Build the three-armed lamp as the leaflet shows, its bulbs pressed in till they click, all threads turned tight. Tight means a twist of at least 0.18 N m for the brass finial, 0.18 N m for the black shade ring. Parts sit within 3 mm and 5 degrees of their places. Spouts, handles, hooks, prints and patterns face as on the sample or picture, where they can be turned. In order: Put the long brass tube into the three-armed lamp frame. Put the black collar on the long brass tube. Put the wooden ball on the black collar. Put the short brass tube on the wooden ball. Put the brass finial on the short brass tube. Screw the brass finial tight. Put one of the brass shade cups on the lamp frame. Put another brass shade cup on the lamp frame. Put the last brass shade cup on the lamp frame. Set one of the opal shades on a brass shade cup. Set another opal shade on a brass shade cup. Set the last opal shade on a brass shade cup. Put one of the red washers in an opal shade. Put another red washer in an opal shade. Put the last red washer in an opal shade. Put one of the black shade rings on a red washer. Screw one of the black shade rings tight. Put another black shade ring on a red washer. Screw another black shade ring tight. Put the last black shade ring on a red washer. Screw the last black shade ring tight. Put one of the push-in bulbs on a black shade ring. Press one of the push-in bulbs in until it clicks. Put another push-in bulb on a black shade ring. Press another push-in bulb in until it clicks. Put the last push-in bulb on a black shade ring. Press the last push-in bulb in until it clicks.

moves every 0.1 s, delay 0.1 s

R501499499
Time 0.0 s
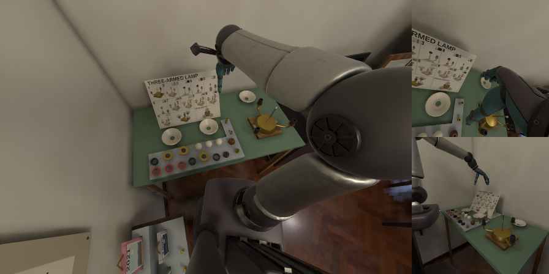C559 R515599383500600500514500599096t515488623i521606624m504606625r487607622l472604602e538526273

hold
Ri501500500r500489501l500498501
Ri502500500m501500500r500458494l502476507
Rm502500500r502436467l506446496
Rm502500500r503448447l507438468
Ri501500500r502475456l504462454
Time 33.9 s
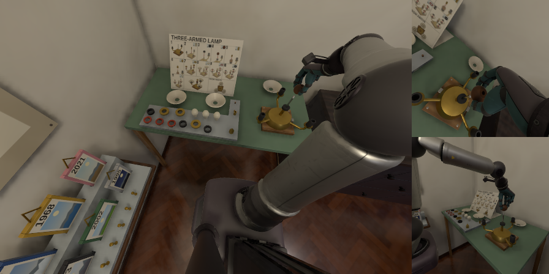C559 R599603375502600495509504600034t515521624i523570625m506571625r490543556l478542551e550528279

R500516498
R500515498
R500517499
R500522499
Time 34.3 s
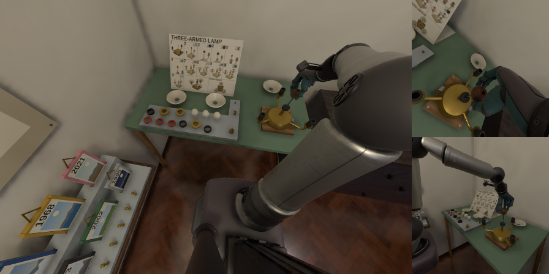C559 R599609374503600494509505599034t515521624i523570625m506571625r490543556l478542551e551528280

R500530499
R500535499
R500532499
R500524499t500508499i500497500m501496500
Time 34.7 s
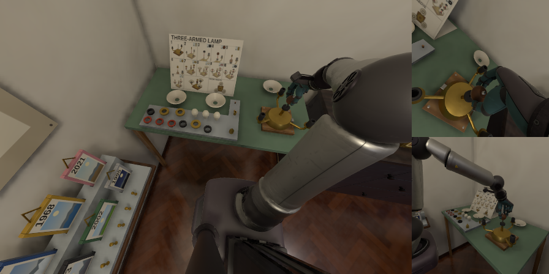C559 R599620374503600494509505599034t515521624i523570625m506571625r490543556l478542551e553529283

R500515499t500503500i500499500m500499500
R500508498t500499500i500501500m500501500
R500503499t500497500i500503500m499503500
Rt500495500i500505500m500505500
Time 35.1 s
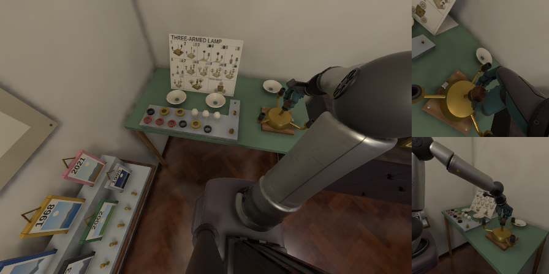C559 R599625374503600494509505599037t515520624i524571625m506573626r490543556l478542551e554530285

Rt500495500i500507500m500506500r500500503l501498502
Rt500497500i500505500r500499504l500499502
Rr500498507l501498506
Rr500499504l500499504
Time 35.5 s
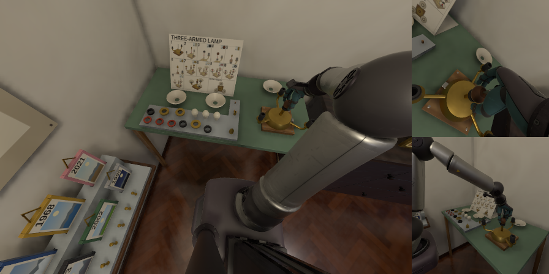C559 R599625374503600494509505599048t515515624i524578625m506579626r490542559l478541553e555530286

R500492499r500501504
R500479499m500499500r500500502l500500502
R496465499500499500500r500500502
R489456500500498500500
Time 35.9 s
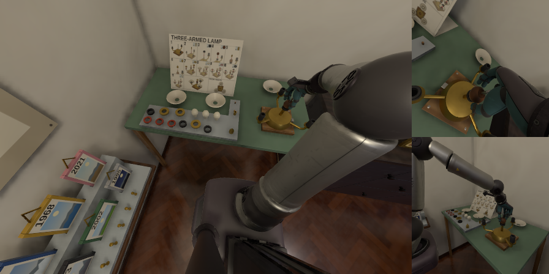C559 R599622374503600494509505599048t515515624i524578625m506579626r490541564l478539557e554530285

R476466502501495500500t500510500i500495500m500494500r500499502l501500502
R459488505501492501500
R446511507501489501500t500505500i500495500m500494500
R440525507501488501500t500504500i500495500m500494500
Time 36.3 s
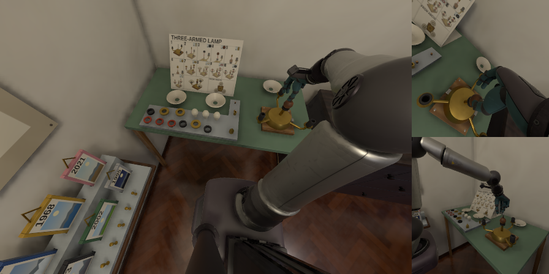C559 R590612376503600495503505600035t515523624i524574625m506573626r490540566l479539559e550528280

R439530507502488501500t500499500i500498500m500499500
R440532507502488501500t501504499i500498500m500498499r500500499l500500499
R441534507502488502500t500499500r499500500l500499500
R441535507502488502500t500504499i500498499m500496499r500500499
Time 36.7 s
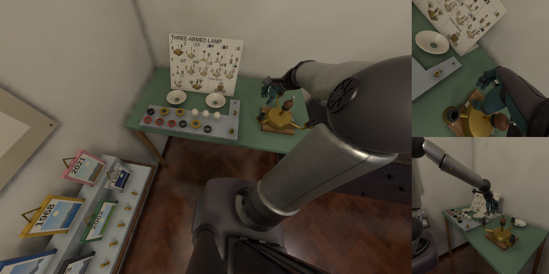C559 R569623379502600497488503599030t515525624i524570625m506570625r490540566l479539559e548528280

R442536506502488502500t501507499i500496499m500495499r500500497l500500498
R443536506502488502500t501509498i499496499m500495499l501500497
R450534505501490501500i499497500r500500497
R459528505501493501500t499495501i500501501m500503501r500500502l500500502
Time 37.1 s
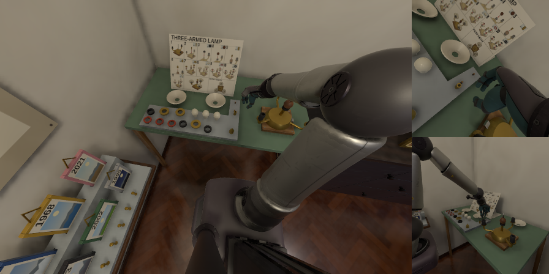C559 R550635381501600499474501597019t516532623i523566624m506565624r490540563l479539557e549529285

R472520503r500500502l500500502
hold
Rr500500502l500500501
hold
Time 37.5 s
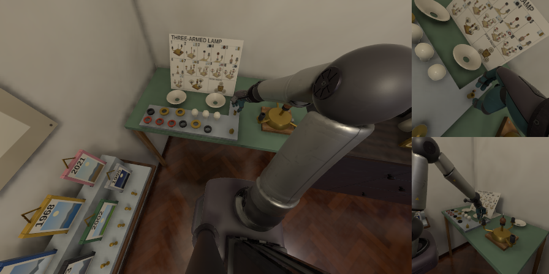C559 R540642382500600500470500595027t515526624i523568625m506568625r490540565l479539559e550531291

Rr500500501
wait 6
R501505500500506500500
R501510500500512500500
R501515499500516500500
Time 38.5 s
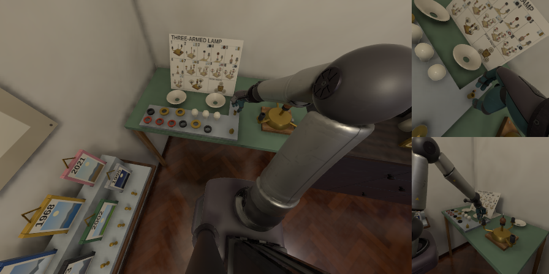C559 R540642382500600500471500596027t515526624i523568625m506568625r490540566l478539560e550531291

R501516499501516500500
R501516499501512500500
R501516499t500504500i500495500m500495500
R501512499
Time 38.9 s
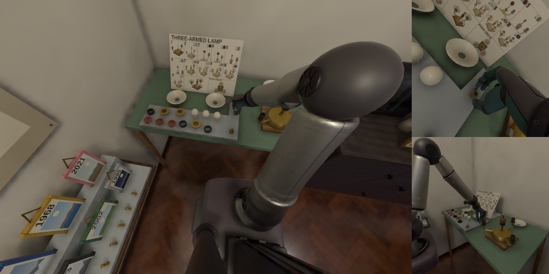C559 R541648382500600500488500599027t515526624i523568625m506568625r490540566l478539560e546532294

R501508499t500504500i500495500
R500503499500500500500t500504500i500495500m500495500
Ri500495500
R500500499t500503500i500495500m500495500
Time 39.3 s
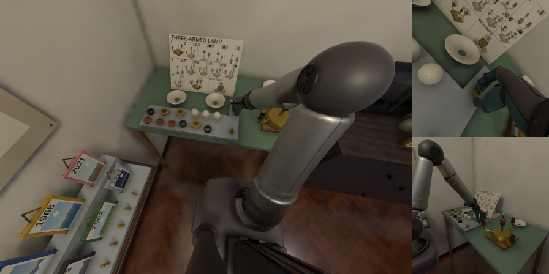C559 R541651382500600500491500600017t515530624i524562625m506562625r490540566l478539560e547533297

Rt500503500i500494500m500495500
Rt500504500i500494500m500495500
Rt500499500i500497500m500498500
Rt500504499i499498499m500499499r500500499
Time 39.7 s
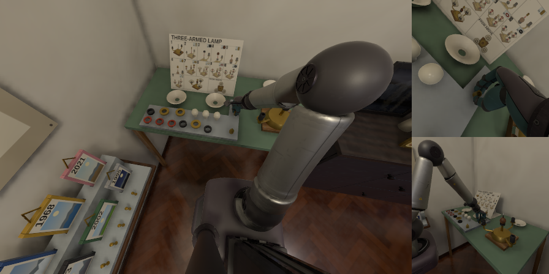C559 R540651382500600500491500600009t515532624i524556626m506557626r490540566l478539560e547533297

Rt501509497i499497498m500498498r500500497l501500498
R501496499t501510497
R501489499t501509498i499496499m500496499r500500497l501501497
R502481499i499495498r500500497
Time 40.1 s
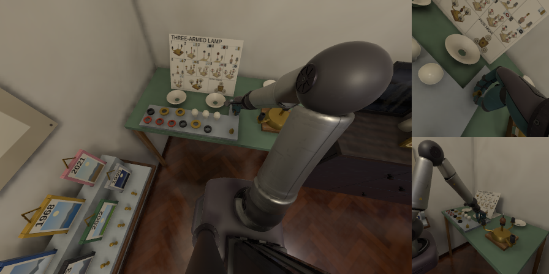C559 R541651382500600500491500600007t515534624i524556625m506557625r490540564l479539558e547533297

R504475499500498500500m500495498r500500497l501500497
R513468498500496500500r500500497l500500498
R525461496500493500500
R538456494500493500500i499496499r500501497l500500498
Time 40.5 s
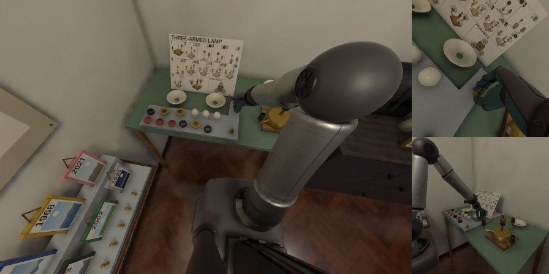C559 R542644382500600500489500599007t515534624i524555625m506556625r490540561l479539555e544531292

R545454492500494500500
R548454492500496500500m500497499r500501498l500501498
R550455492500499500500
R551456492500502500500r499501498l500501499
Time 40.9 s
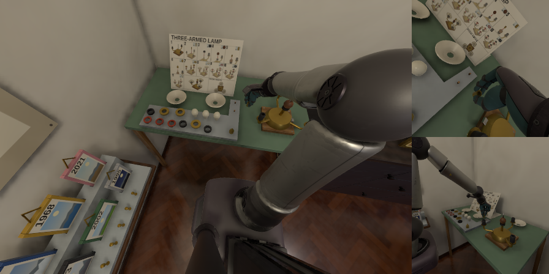C559 R555629381500600500482500598007t516534624i524556626m506556625r490541558l479540553e547528282

R553458492500505500500
R554459491500508500500
R555461491500511500500t500508497m500496498r500502499l500501499
R555464491500514500500
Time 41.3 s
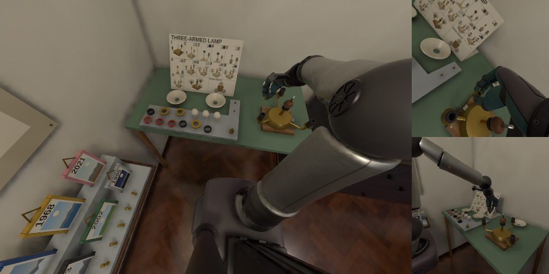C559 R573614378500600500486500599007t516534624i524556626m506556625r490541556l478541552e548527277

R557468491500517500500
R553475492500517500500
R546486492500515500500
R532494495500510500500
